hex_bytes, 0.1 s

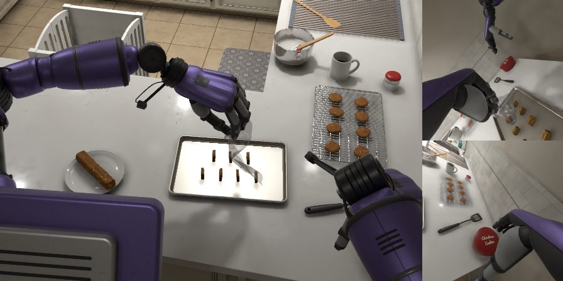R 405 1033 700, 0 100 0, 83 0 55, 168, tips 26 -18 216, 37 182 218, 7 183 219, -22 184 213, -49 181 180. L 60 1089 1084, 35 93 6, -88 31 37, 0, tips 26 -76 214, 36 -98 219, 7 -95 217, -21 -94 212, -48 -98 191. Camera 1282, 0 72 69, 100 0 0

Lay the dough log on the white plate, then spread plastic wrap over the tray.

8008008008008008000008008008008008008008008008008008008008008008007A67837A881B7F37EDFFF800800800800800800800800800800800800800800800
